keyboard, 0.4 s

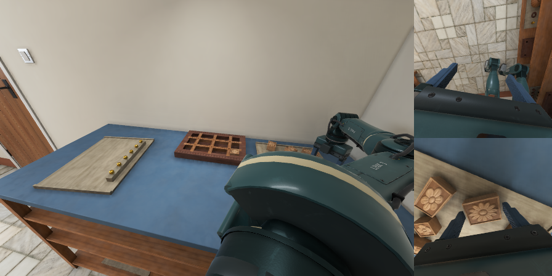R 518 424 500, 0 100 -1, 38 -1 -93, 85. L -379 320 -179, -1 100 0, 54 1 84, 110. Base. Head -57 30. Camera 468, 0 50 87, 100 0 0

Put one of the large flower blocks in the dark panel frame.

R> x20
